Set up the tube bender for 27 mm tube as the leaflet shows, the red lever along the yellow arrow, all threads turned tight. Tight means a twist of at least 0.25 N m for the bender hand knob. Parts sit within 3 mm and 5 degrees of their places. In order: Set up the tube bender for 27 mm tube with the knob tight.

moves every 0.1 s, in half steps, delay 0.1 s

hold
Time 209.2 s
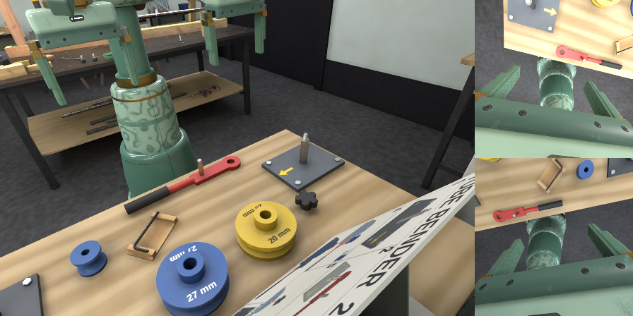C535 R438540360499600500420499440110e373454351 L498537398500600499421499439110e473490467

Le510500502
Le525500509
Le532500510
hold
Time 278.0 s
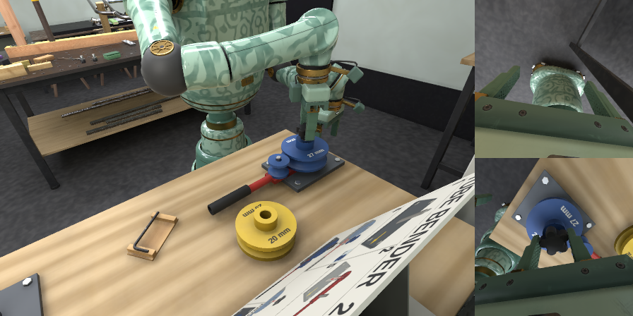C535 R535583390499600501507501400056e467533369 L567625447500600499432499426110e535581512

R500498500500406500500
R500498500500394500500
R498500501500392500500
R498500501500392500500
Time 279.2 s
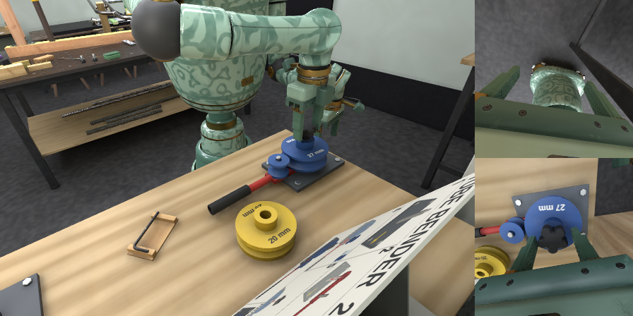C535 R536583390499600500561500580058e470514365 L567625447500600499432499426110e534581512

R498498501500394500500
R498498501502392499500
R500498500502392499500
R500498500500392500500
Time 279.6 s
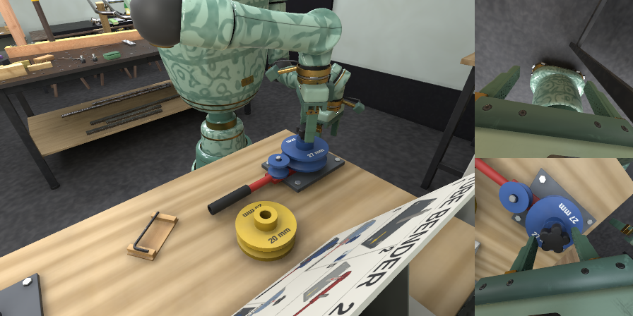C535 R535583390499600501493499600058e470510365 L567625447500600499432499426110e534581512

R500500500500392500500
R500500500502394499500
R500498500502392499500
R498498501500392500500
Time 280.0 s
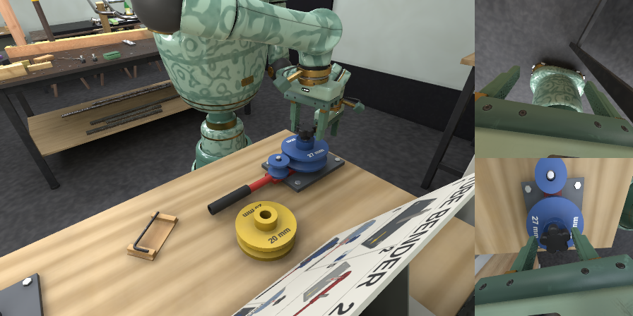C535 R536583390499600501416499554058e472504365 L567625447500600499432499426110e534581512

R499498503500394500500
R501500502500394500500
R500500500500400500500
R500498500500438500500
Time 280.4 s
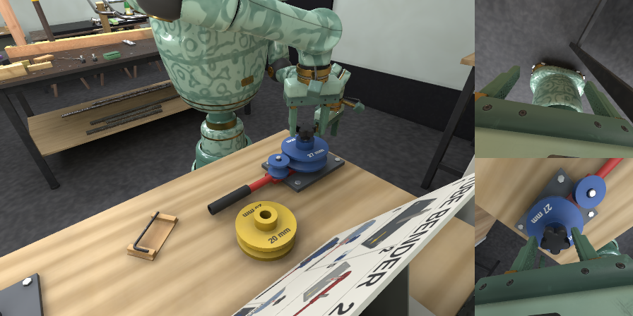C535 R536583390499600500401499485058e473501366 L567625447500600499432499426110e534581512

hold
hold
R498500501
R498500501500502500460
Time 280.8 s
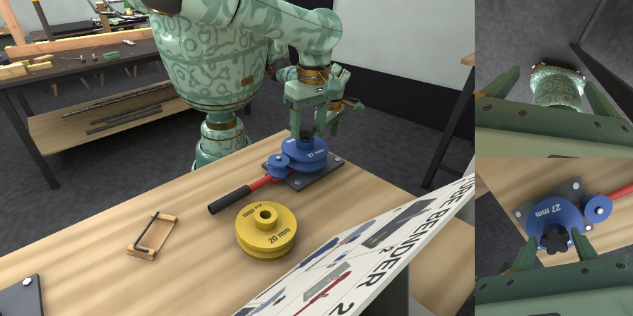C535 R536582390499600500409499459058e473500366 L567625447500600499432499426110e534581512

R498500501500518500460
R501498502500538500460
R501498502500568500490
R501498502500596500490
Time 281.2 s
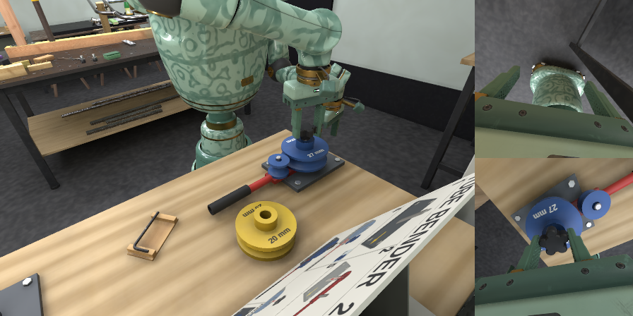C535 R535583390499600500402499479045e473501366 L567625447500600499432500426110e534581512

R501498502500606500490
R503498501500608500500
R503498503500608500500
R505498502500610500500
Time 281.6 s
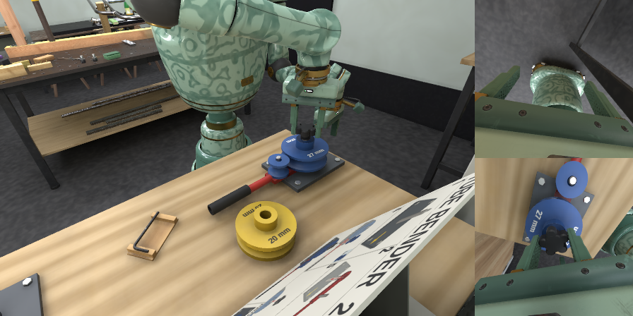C535 R535583390499600501417499555045e471506365 L567625447500600499432500426110e534581512

R505498502500608500500
R504498500500608500500
R506498500500608500500
R506498500500610500500
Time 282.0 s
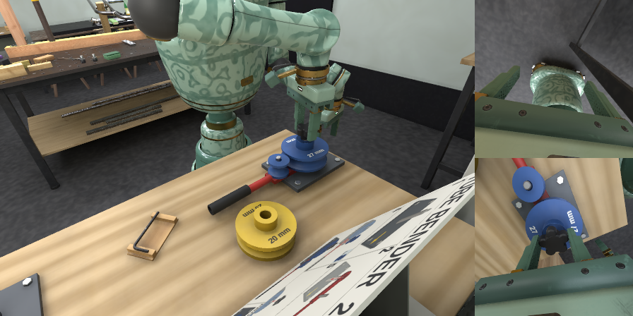C535 R535583390499600501483499599045e470510365 L567625447500600499432499426110e534581512

R506498500499610498500
R507498497497608499500
R507498497497606499500
R507498497497608499500
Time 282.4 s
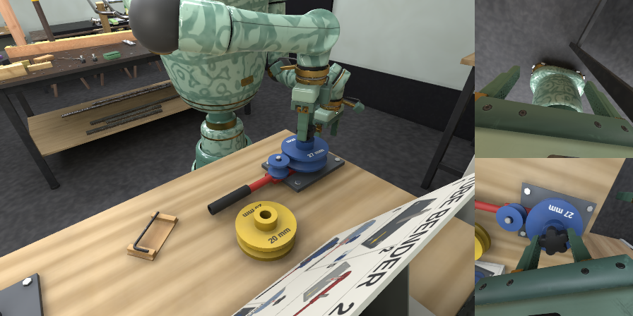C535 R535583390498600501553500585045e469514365 L567625447500600499432499426110e534581512

R507498495497608499500
R507498495498608501500
R504498494498608501500
R504498494498610501500
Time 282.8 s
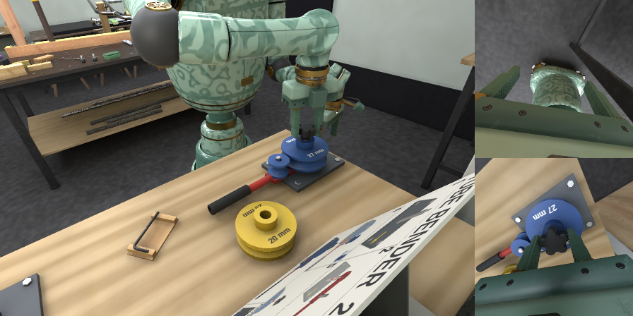C535 R535583391499600502600501509045e468521366 L567625447500600499432499426110e534581512

R504498494498608501500
R502498495498610501500
R502498495499608503500
R500498496499608503500
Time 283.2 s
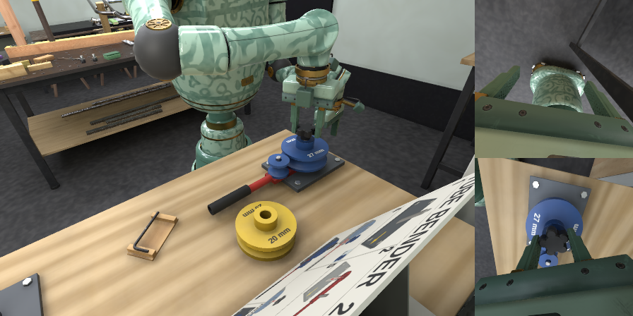C535 R535583391500600501574501433045e467527367 L567625447500600499432499426110e535581512

R500498496500608500500
R500498496500602500500
R498498496500562500500
R499498498500522500500
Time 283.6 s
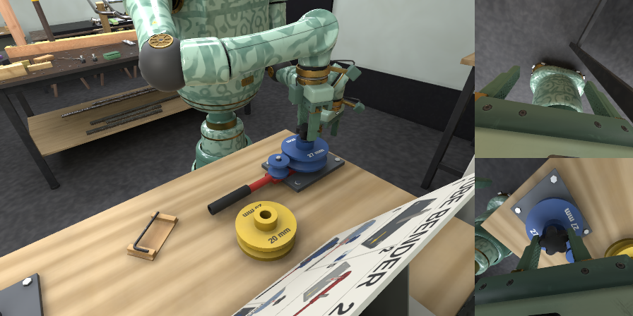C535 R535583390499600501508501400045e467532369 L567625447500600499432499426110e535581512

hold
hold
R499498498500482500513
R499498498500460500500
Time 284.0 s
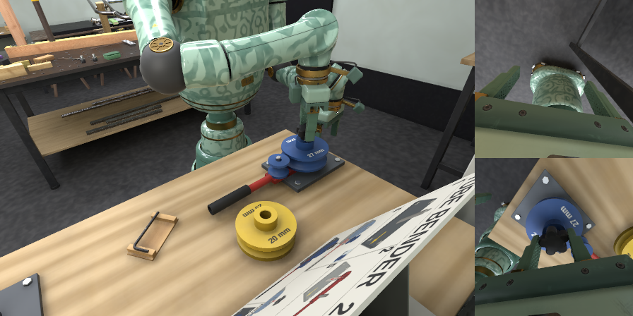C535 R535583390499600501504501400045e467532369 L567625447500600499432499426110e534581512

R499498498500432500500
R498498501500406500500
R498498501500394500500
R500498500500394500500
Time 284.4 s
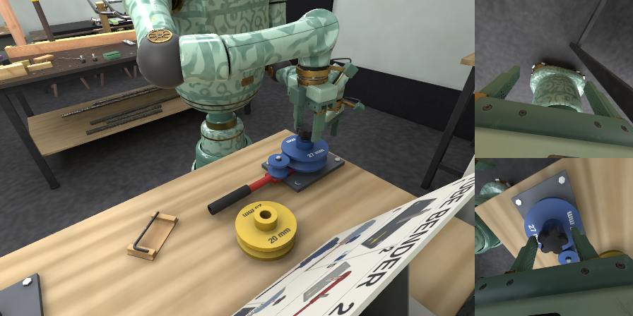C535 R535583390499600501560501420058e467526367 L567625447500600499432499426110e535581512

R500498500500396500500
R500498500500396500500
R498500501500394500500
R498500501500394500500
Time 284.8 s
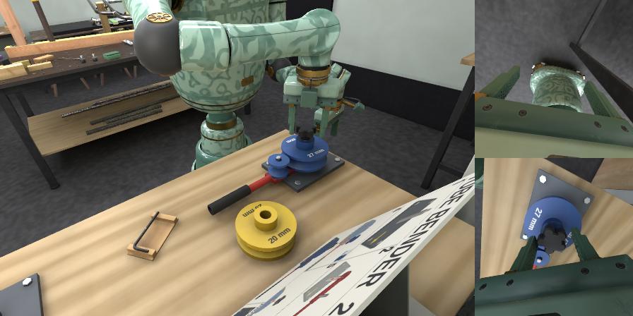C535 R535583390499600500598501479058e468522366 L567625447500600499432499426110e534581512

R501498502500392500500
R501498502500396500500
R500498500500394500500
R498498501500392500500
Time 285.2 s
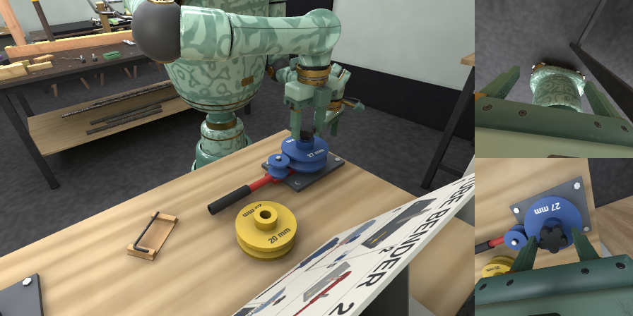C535 R535583390499600500576501565058e469515365 L567625447500600499432499426110e534581512

R498500501500394500500
R500500500502396499500
R500498500502394499500
R500498500500394500500
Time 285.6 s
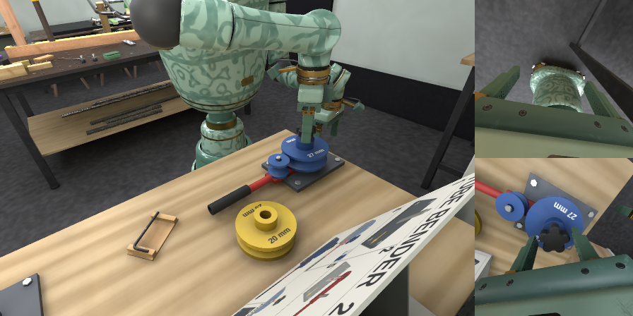C535 R535583390499600501515500599058e470511365 L567625447500600499432499426110e534581512

R501498502500394500500
R500498500500394500500
R498500501500394500500
R498500501500394500500
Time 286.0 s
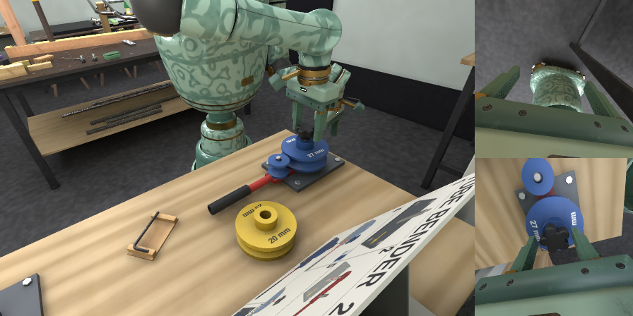C535 R536583390499600500431499572058e472505365 L567625447500600499432499426110e534581512

R500498500500394500500
R500498500500392500500
R500498500501394502500
R498500501501402502500
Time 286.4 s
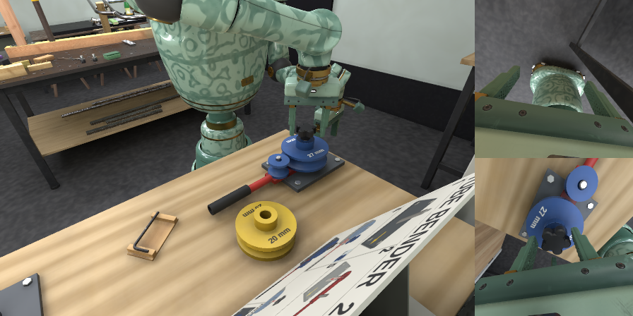C535 R536583390499600500400499498058e473501366 L567625447500600499432499426110e534581512

R500500500502440499500
R500500500502480499500
hold
hold
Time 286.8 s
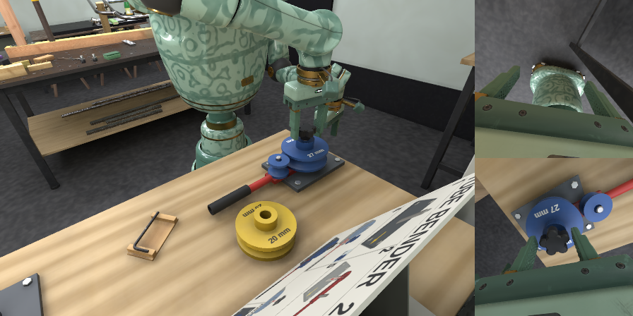C535 R536583389499600501408500462058e473500366 L567625447500600499432499426110e534581512

R499498503498518501460
R499498503498540501460
R501498502500570500460
R502498504500594500490
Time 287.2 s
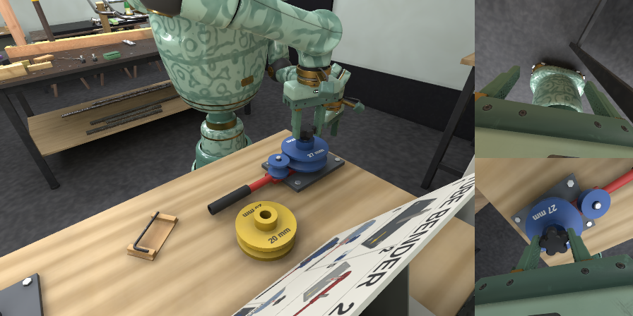C535 R535583389499600500402499482045e473501366 L567625447500600499432500426110e534581512

R502498504500606500490
R503498503500608500490
R503498503500606500500
R505498502500606500500
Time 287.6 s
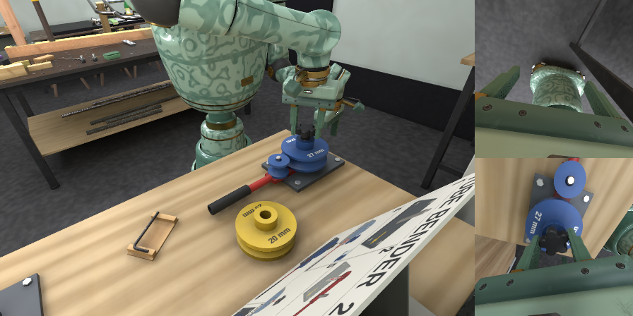C535 R535583389499600501419499558045e471505365 L567625447500600499432500426110e534581512

R505498502498606501500
R507498501498606501500e496528500
R509498501499608498500
R509498501499610498500
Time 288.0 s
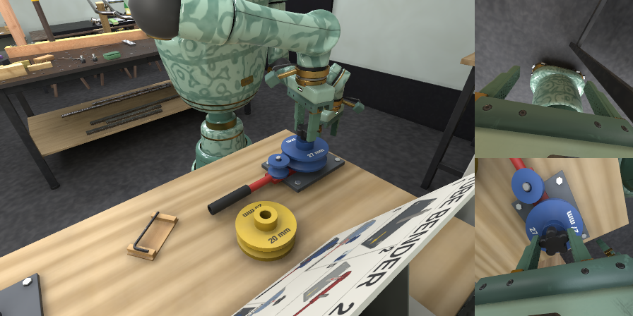C535 R534583390498600501475499597045e470509365 L567625447500600499432500426110e534581512

R508498499499608498500
R510498498497606499500
R509498496497608499500
R508498494497608497500
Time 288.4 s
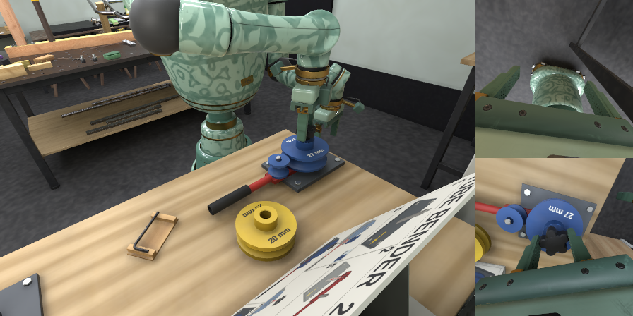C535 R534583390498600502554500584045e469515365 L567625447500600499432499426110e534581512

R508498494496608500500
R506498493496610500500
R506498493496610500500
R506498493498604501500
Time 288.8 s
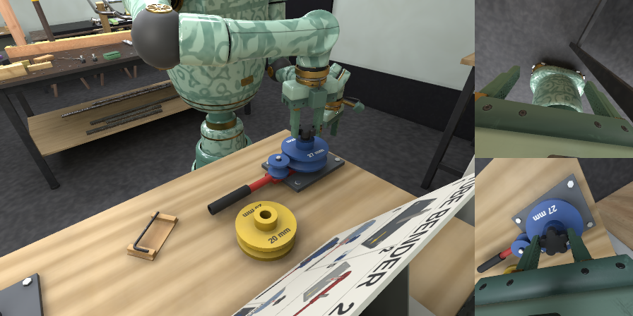C535 R535583391499600502598501518045e468520366 L567625447500600499432499426110e535581512

R503498492498582501500
R503498492498560501500
R501498493498550501500
R501498493498548501500
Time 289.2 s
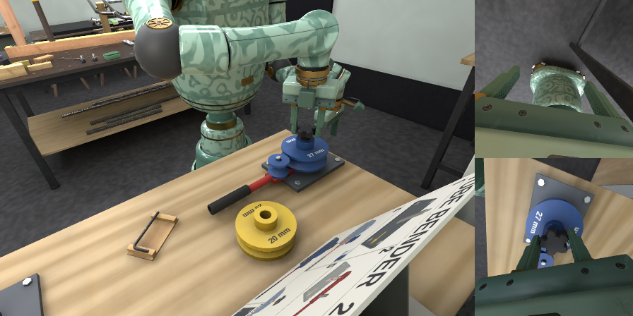C535 R535583391499600501590501457045e467525367 L567625447500600499432499426110e535581512

R501498493498550501500
R500498494498550501500
R500498494498548501500
R500498494498548501500
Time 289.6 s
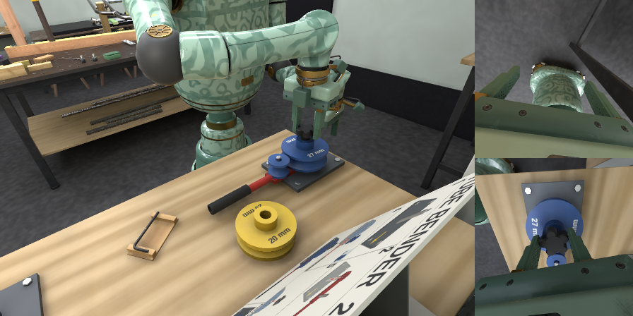C535 R535583391499600501569501428045e467527367 L567625447500600499432499426110e535581512

R498498494498538501500
R500500500500494500500
hold
hold
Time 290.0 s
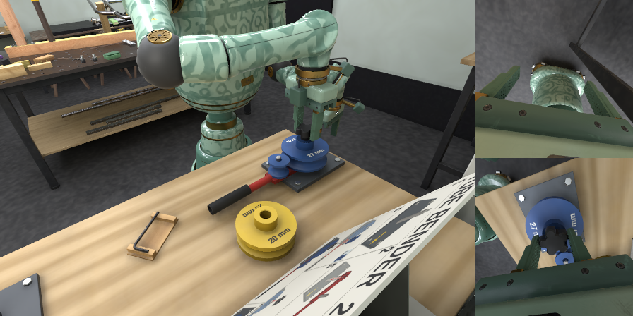C535 R535583390499600501557501418045e467528368 L567625447500600499432499426110e534581512

hold
hold
R500500500500508500500
R500500500500518500500
R502500499500524500500
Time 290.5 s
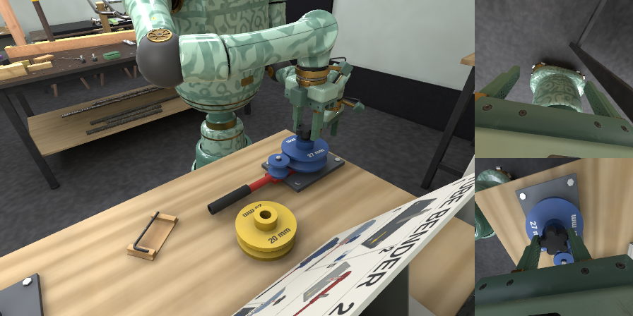C535 R535583390499600501555501416045e467529368 L567625447500600499432499426110e535581512

R502500499500524500500
R502500499500516500500
hold
hold
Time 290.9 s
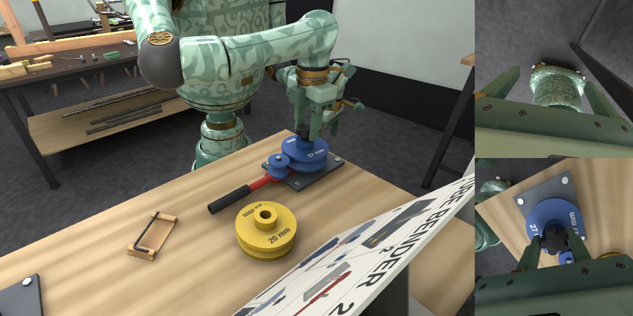C535 R535583391499600501544501410044e467530368 L567625447500600499432499426110e535581512

R500500500500504500526
hold
hold
hold
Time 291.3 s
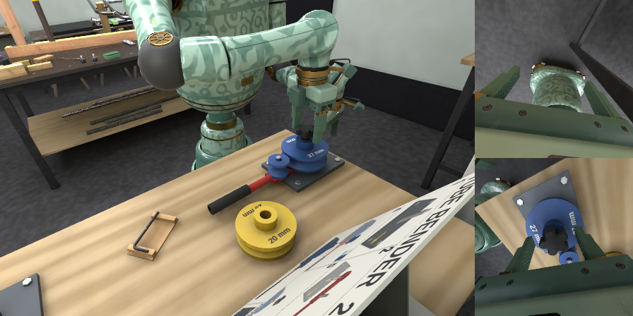C535 R535584390499600501543501410070e467530368 L567625447500600499432499426110e535581512

R500496500
R500482500
R499464503
R496440506
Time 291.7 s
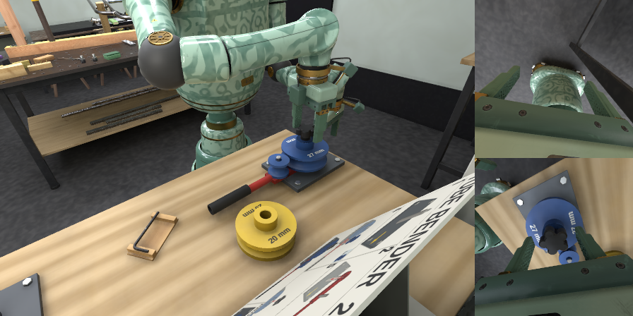C535 R535582390499600501543501410070e467529368 L567625447500600499432499426110e535581512

R494426511
R483432531
R473444548
R474462546
